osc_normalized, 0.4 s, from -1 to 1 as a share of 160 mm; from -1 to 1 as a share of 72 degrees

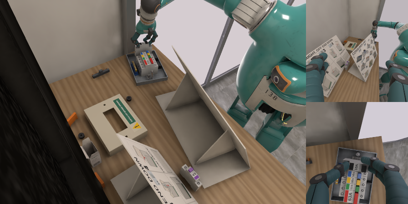R 112 -621 111, -19 -24 -95, -89 45 6, 31, tips 0 -25 145, 12 16 144, -12 31 147. L 452 116 413, -9 -91 -40, -100 10 0, 126, tips 0 75 145, 12 -74 147, -12 -74 147. Base. Camera 818 -150 739, -55 -30 -78, -55 83 7

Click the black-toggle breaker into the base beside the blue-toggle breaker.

[0.002, 0.002, -0.014, 0.000, 0.002, -0.001, 0.73, 0.000, 0.000, 0.000, 0.000, 0.000, 0.000, 0.000, 0.000, 0.000, 0.000, 0.000, 0.000, 0.000, 0.000, 0.000, -1.00, 0.000, 0.000, 0.000, 0.000, 0.000, 0.000, 0.000, 0.000, 0.000, 0.000, 0.000, 0.000]
